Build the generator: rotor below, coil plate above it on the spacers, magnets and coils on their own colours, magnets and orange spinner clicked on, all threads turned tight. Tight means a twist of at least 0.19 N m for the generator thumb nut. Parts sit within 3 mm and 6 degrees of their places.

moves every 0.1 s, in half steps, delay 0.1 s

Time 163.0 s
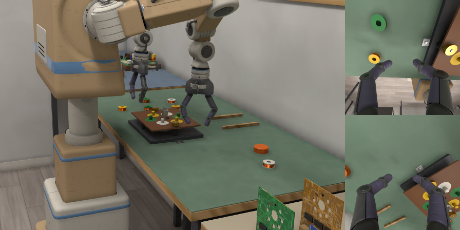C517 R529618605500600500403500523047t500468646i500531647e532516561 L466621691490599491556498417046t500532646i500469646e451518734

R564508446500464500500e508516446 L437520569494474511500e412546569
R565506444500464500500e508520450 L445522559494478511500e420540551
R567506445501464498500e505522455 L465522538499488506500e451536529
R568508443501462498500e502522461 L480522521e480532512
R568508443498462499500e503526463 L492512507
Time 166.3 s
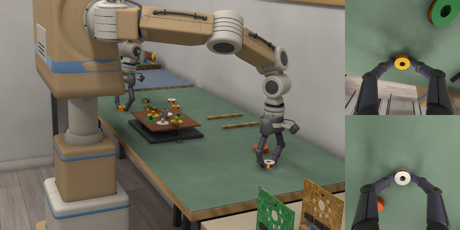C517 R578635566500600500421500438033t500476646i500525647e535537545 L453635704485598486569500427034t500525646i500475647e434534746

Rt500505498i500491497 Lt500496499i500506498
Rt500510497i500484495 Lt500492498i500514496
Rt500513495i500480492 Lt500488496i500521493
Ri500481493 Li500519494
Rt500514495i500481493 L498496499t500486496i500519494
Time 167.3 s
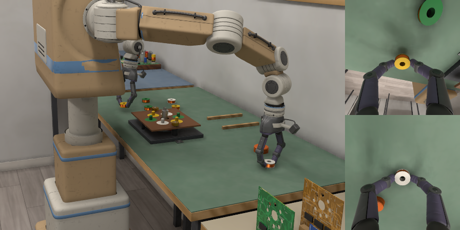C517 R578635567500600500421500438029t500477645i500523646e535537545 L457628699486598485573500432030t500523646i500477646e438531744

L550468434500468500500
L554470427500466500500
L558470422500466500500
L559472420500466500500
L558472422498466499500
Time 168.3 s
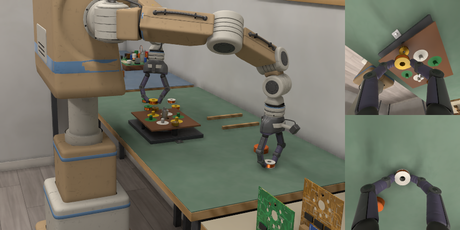C517 R578635566500600500421500438029t500477645i500523646e535537545 L490614658497598481599501488030t500523646i500477646e469527716

L558472424498466499500e534486430
L554476427499466497500
L551482432499466497500
L544498442499472497500
L534514452501480498500
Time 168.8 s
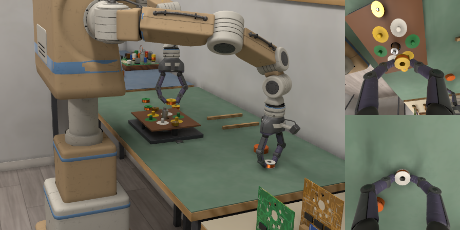C517 R578635566500600500421500438029t500477645i500523646e535537544 L505610639503598480598500518030t500523646i500477646e476525697

L522522471501488498500
L508524488
L498514499
L496504503
hold
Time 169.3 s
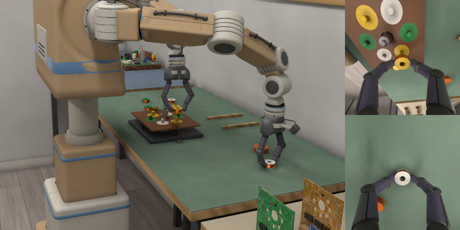C517 R578635566500600500421500438029t500477645i500523646e535537544 L509614635505598481597500523030t500523646i500477646e478529691

hold
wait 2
L495496502
hold
L496496503
hold
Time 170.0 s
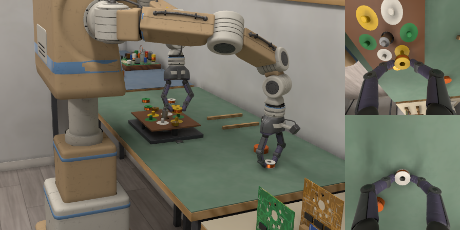C517 R578635566500600500421500438029t500477645i500523646e535537544 L509614635505598481597500523030t500523646i500477646e478529692

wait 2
L495506502
L495514502
L496516503
L496516503
L495514502
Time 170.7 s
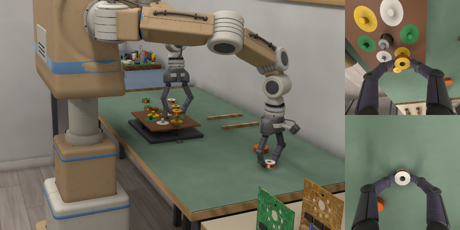C517 R578635566500600500421500438029t500477645i500523646e535537544 L509618635505598481597500523030t500523646i500477646e478531692

L496512500
L497512501
L496514503
L496514503
L497512501
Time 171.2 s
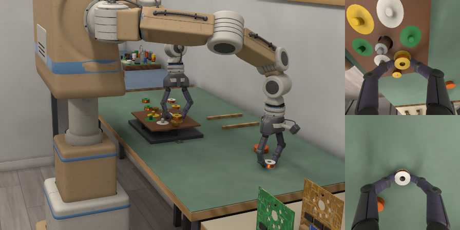C517 R578635566500600500421500438029t500477645i500523646e535537544 L508622635505598481597500523030t500523646i500477646e478534691

L497506501
hold
hold
R491484504 Lt500493498i500510498
R483470511 L497500501t500501500i500501500
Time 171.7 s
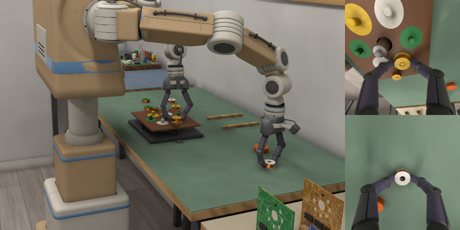C517 R578635566500600500421500438029t500477645i500523646e535537545 L508623635505598481597500523030t500523646i500477646e478535691

R461462527500496500500 L496498500t500502500i500498500
R439462543500492500500 Lt500504500i500496500
R426468556500490500500 L496496503t500504500i500496500
R418474563499490502500 L496492503t500503500i500496500
R416478562499490502500 L496480503t500502500
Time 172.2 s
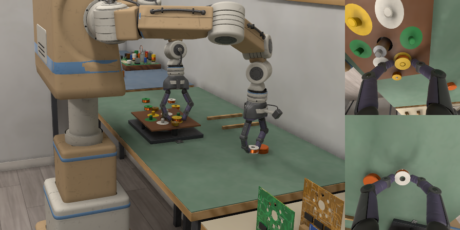C517 R562626579501600500426500433029t500477645i500523646e534530540 L508623635505598481597500523039t500528646i500473646e478534692

R415480564499490502500 L496466507t500504500i500496500
R415482564501490503500 L499454524500506500500t500503500
R415482564501490503500 L499452545503512499500
R417482565499490502500e504490549 L497466557503522499500
R417480565500490500500e501486559 L498486564505532498500
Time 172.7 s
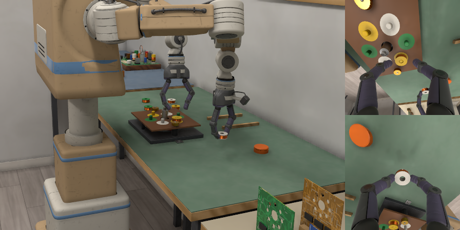C517 R540621596500600500433500426029t500477645i500523646e535528549 L508613644504598482599499514046t500532646i500469646e476527699

R418480563500490500500e498490560 L499502572508536497500
R415482564501490503500e492480572 L499510580508536497500
R418482563499490502500e487476577 L497514584505536498500
R417480565500490500500 L499512585505538498500
R416482562500490500500 L498516587508536497500
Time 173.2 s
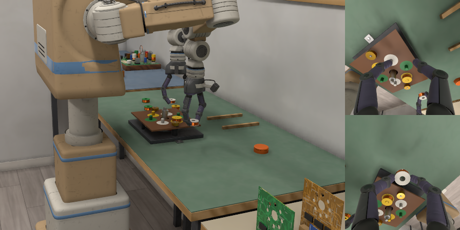C517 R520617611500600500439500421029t500477645i500523646e533523564 L509616663501599486598497483046t500532646i500469646e473525707

R416480562502490501500 L500514586508536497500
R421484560501490503500e463478580 L500514583508536497500e488490523
R429488553499490502500e459474575 L498514582508536497500
R447494538500492500500 L499516585506536497500
R465498524 L500516583506536497500
